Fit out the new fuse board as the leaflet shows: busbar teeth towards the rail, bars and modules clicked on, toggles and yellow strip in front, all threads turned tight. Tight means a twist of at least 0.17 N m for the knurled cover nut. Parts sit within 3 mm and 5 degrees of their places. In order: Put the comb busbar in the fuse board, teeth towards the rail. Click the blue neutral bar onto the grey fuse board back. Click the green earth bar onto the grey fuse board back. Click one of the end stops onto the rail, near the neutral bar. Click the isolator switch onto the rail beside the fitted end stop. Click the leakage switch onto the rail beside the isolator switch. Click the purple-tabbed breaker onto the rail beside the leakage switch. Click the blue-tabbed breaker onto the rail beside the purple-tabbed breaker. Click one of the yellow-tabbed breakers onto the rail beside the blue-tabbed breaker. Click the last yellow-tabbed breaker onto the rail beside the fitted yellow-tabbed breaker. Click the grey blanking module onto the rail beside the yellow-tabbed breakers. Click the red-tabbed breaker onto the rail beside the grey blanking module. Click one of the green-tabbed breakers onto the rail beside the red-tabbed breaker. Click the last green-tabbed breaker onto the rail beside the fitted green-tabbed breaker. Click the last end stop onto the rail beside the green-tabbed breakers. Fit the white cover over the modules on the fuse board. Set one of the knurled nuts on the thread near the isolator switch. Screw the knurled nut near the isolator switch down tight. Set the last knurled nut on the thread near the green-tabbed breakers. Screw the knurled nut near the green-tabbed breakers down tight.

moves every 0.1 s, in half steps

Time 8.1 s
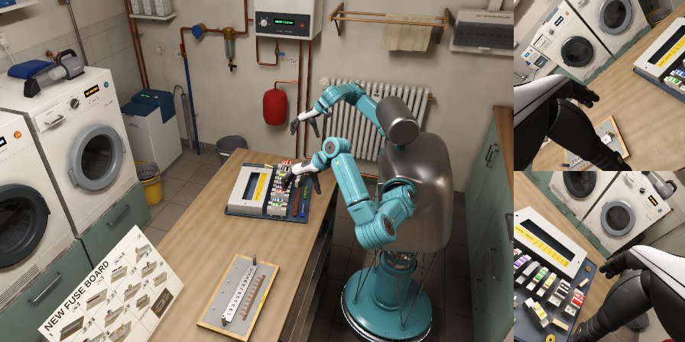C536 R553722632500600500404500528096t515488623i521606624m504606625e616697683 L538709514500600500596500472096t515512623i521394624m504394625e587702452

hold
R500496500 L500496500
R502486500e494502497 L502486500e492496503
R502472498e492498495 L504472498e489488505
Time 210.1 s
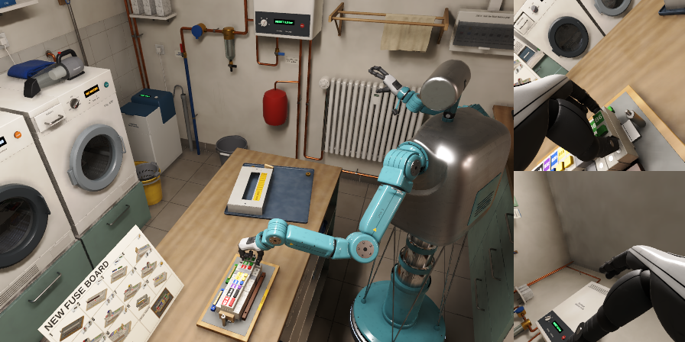C536 R638681682447522582460409499096t515488623i521606624m504606625e744712647 L491770486499600502594501465021t515479624i516427625m505460564e583734467

L500514500
L500516500
L500518500
L500522500
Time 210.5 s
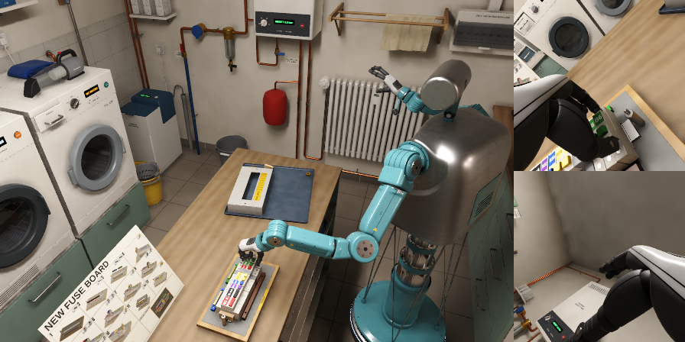C536 R639681682447522582460409499096t515488623i521606624m504606625e744712647 L491771486499600502594502465021t515480624i516427625m505460564e583734467

L500522500
hold
hold
hold
L502508498
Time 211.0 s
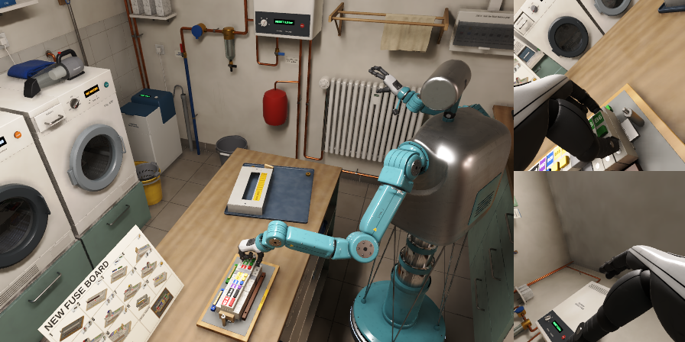C536 R639681682447522582460409499096t515488623i521606624m504606625e744712647 L491772486499600502594502465022t515480624i516428625m505460564e583734467

L502500498
hold
L502500500
hold
hold
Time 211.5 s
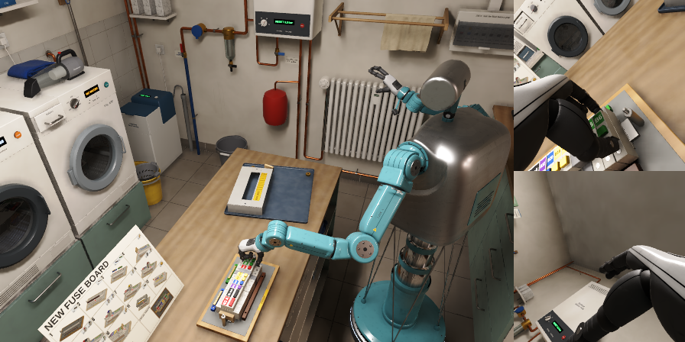C536 R638681682447522582460409499096t515488623i521606624m504606625e744712647 L491772486500600502594501465022t515480624i516427625m505460564e584734467

L500498500t503467489i504533487
Lt501488498i501512498
L502496500t500501500i500499500
L500490498i501499500
L500464498t500502500i500499500
L504436502496498500500t500502500i500499500
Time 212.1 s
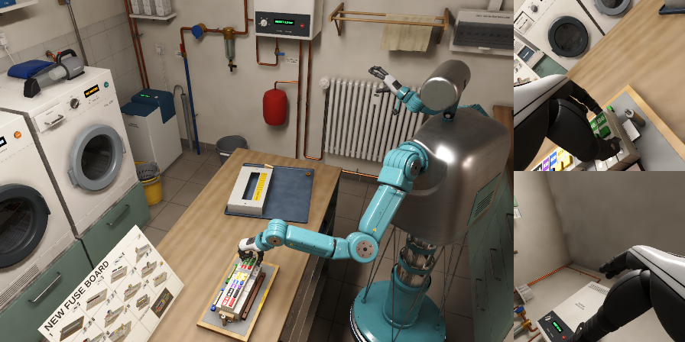C536 R638681682447522582460409499096t515488623i521606624m504606625e744712647 L491769486500600502594501465025t515482624i516424625m505460564e583734466

L517430514483488504500t500506500i500495500m500500502
L533442526467474508500t501508500i500493500m501499505
L546474537455466509500t501505500i500495500m501499506
L550508540451464507500m501499505
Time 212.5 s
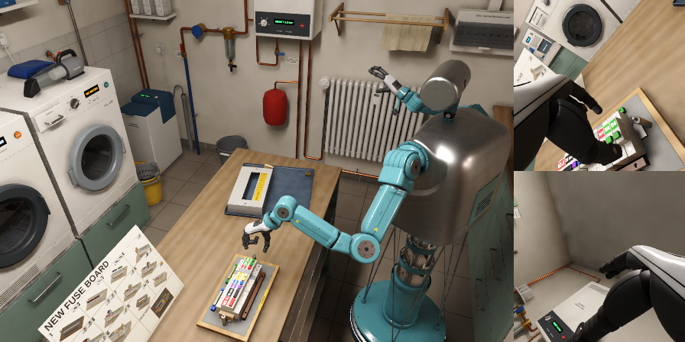C536 R639681682447522582460409499096t515488623i521606624m504606625e744712647 L498757490496598480598500481035t515489624i516419625m506459569e584733465

L541524533461470504500m500498505
L526522523474478503500t500499500m500498504
L513514511486488500500
L504504504494496499500
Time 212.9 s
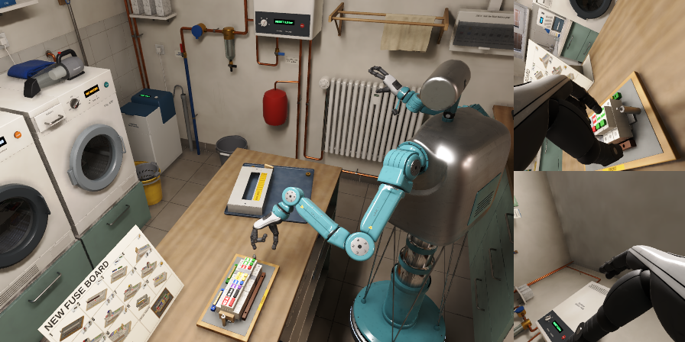C536 R638681682447522582460409499096t515488623i521606624m504606625e744712647 L504761494499591459600500498036t515488624i516419625m506457574e583734468

hold
hold
hold
B505497494
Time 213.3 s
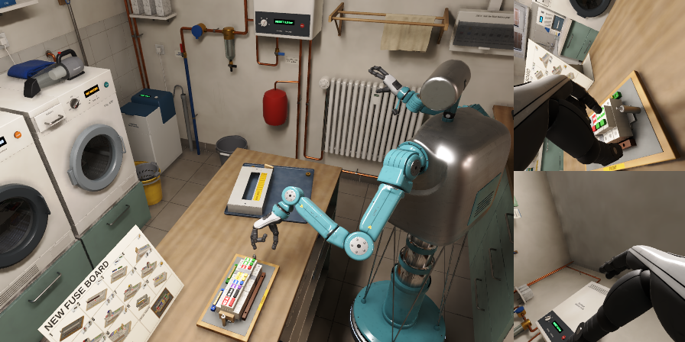C536 R639680682447522582460409499096t515488623i521606624m504606625e744712647 L504761495499591458600500498035t515488624i516419625m506457574e582734468

B515492483
B525486470
B534479459
B542474449
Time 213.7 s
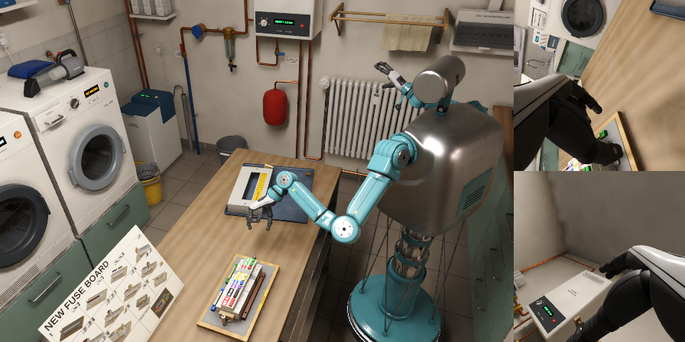C536 R651680698456522587460409503096t515488623i521606624m504606625e752712652 L498761526495591459599500487035t515488624i516419625m506457574e575734487

B548470442
B551468438
B553466435
B553466434
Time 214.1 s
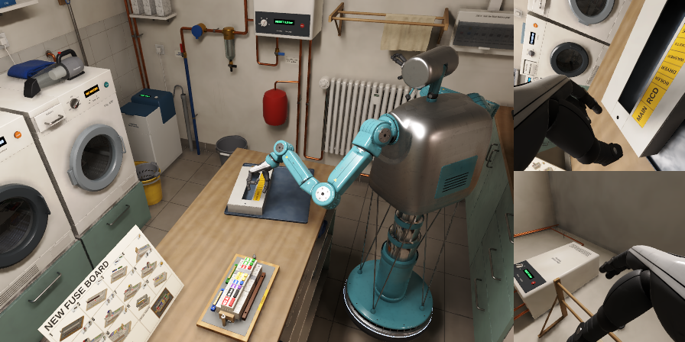C536 R681681727474522594461409511096t515488623i521606624m504606625e769712662 L497761588487591460595500468035t515488624i516419625m506457574e565734533

L502500498 B551467436
B547470441
B542473448
B535478457
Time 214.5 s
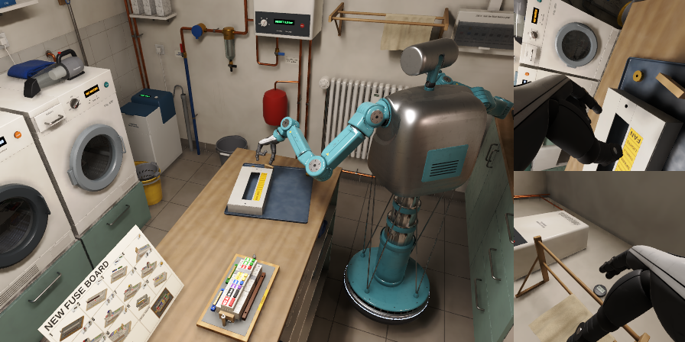C536 R712681747491522597463409518096t515488623i521606624m504606625e788712667 L506761642480591463588500452035t515488624i516419625m506457574e563734578

B527484468
B517490479
B507496491
hold
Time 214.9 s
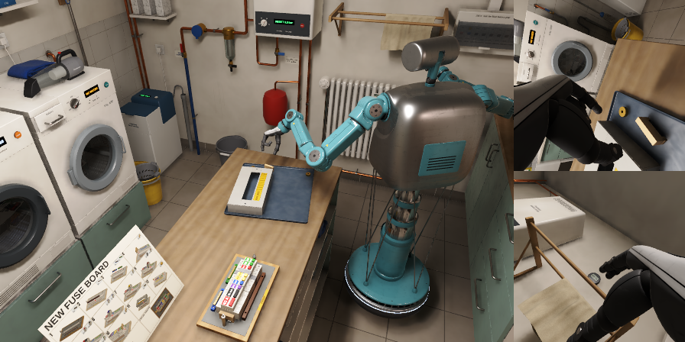C536 R722681752496522597464409519096t515488623i521606624m504606625e796712668 L511761658478591464585500448035t515488624i516419625m506457574e565734595

hold
hold
hold
hold
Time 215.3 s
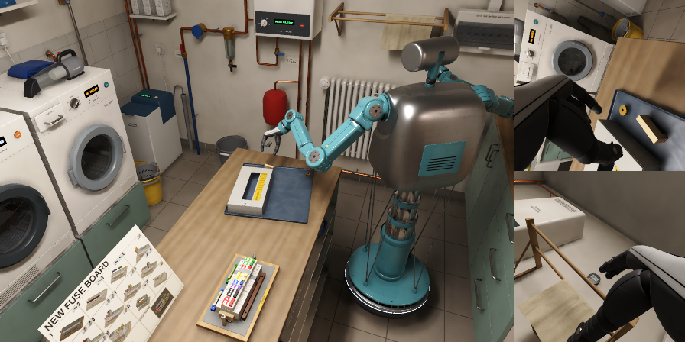C536 R721681751496522597464409519096t515488623i521606624m504606625e795712668 L511761657478591464585500448035t515488624i516419625m506457574e565734595

hold
L502530498500502500500t500502500i500498500
L506560497500504500500t500504500i500496500
L506582497
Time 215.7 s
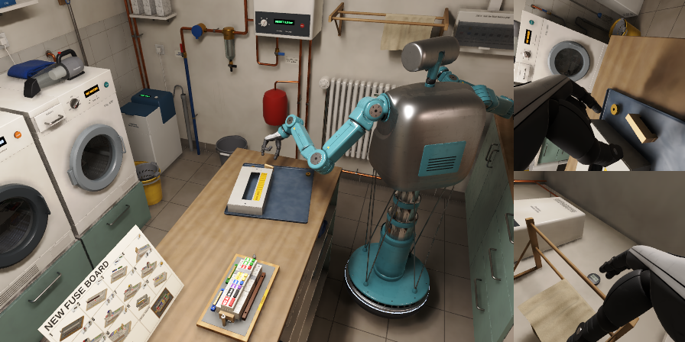C536 R721681751496522597464409519096t515488623i521606624m504606625e795712668 L511769657478591465584500446039t515490624i516416625m506457574e567736594

L502588498
L502574500t500501500
L502550502
L500524502
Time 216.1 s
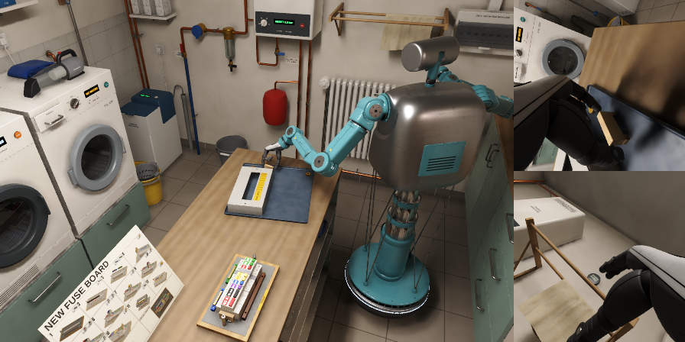C536 R721681751496522597464409519096t515488623i521606624m504606625e795712668 L512783657478591464584500446041t515492624i516415625m506457574e572740594

hold
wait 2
L500498498t500494500i500506500
hold
hold
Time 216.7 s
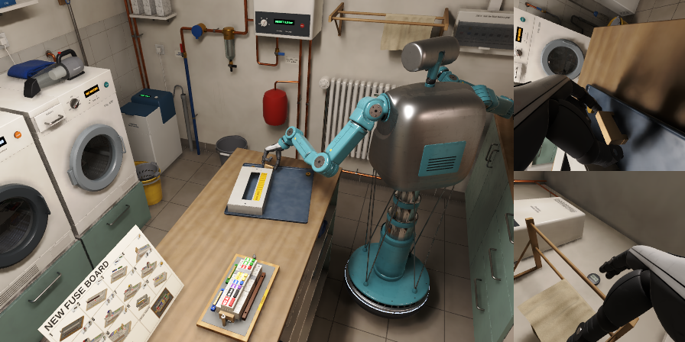C536 R721681751496522597464409519096t515488623i521606624m504606625e795712668 L512783657477591465584500446035t515488624i516419625m506457574e572740593

L498500500t500496500i500505500
Lt500497500i500505500
Lt500502500
Lt501485498i501515498m500500499
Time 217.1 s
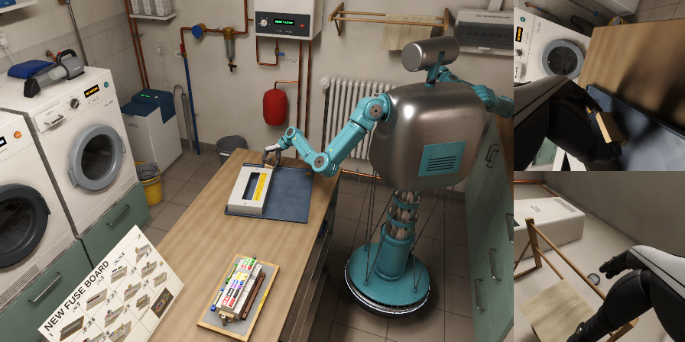C536 R721681751496522597464409519096t515488623i521606624m504606625e795712668 L511783657477591465584500446032t515487624i515422625m506457574e572740594

Lt502467492i503530491m500500497
Lt504453484i505541484
Lm500500497
Lt505453483i506543482m499503493
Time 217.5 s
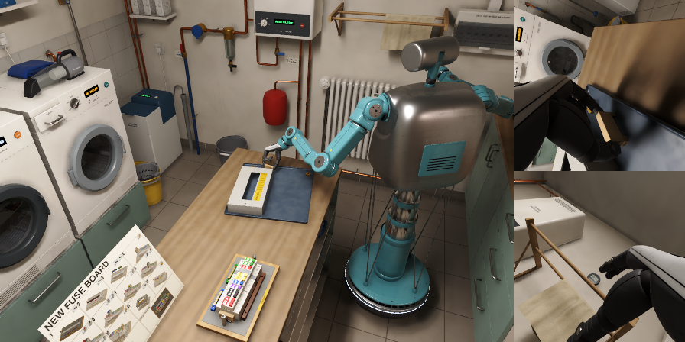C536 R721681751496522597464409519096t515488623i521606624m504606625e795712668 L511783657477591465584500446029t514484624i517424625m506457571e572740594

Lm499503493
hold
hold
hold
Lt507454483
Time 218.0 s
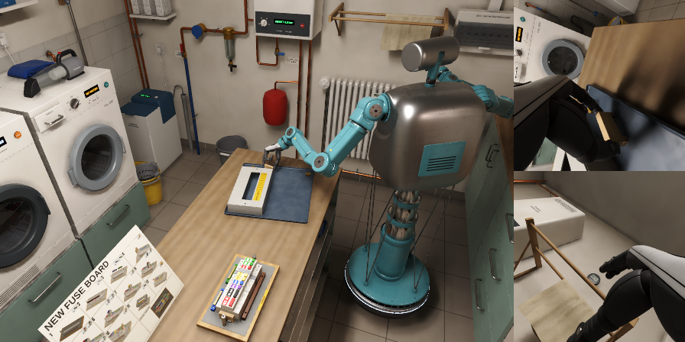C536 R721681751496522597464409519096t515488623i521606624m504606625e795712668 L511783657477591465584500446027t514484624i516424625m505460564e572740594

hold
hold
hold
hold
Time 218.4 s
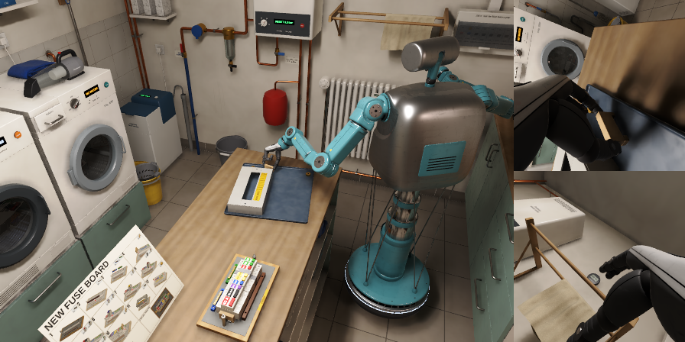C536 R721681751496522597464409519096t515488623i521606624m504606625e795712668 L511783657477591465584500446027t516484624i516424625m505460564e572740594

L500472500
L500440500
L500414500e472474497
L500404496498502500500
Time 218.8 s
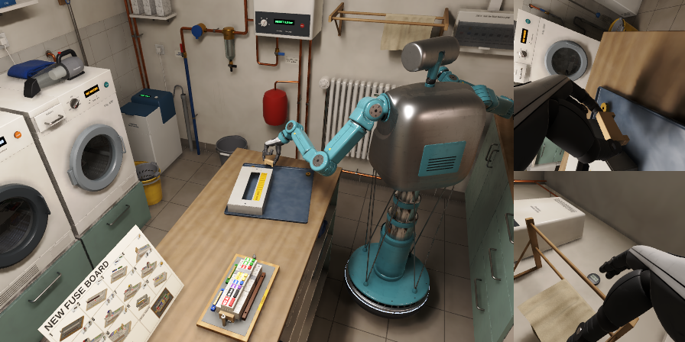C536 R721681751496522597464409519096t515488623i521606624m504606625e795712668 L511772657477591465584500446027t516484624i516425625m505460564e569737593

L501412476498510500500
L501430450498516500500
L505454418500522498500
L505474398500524498500
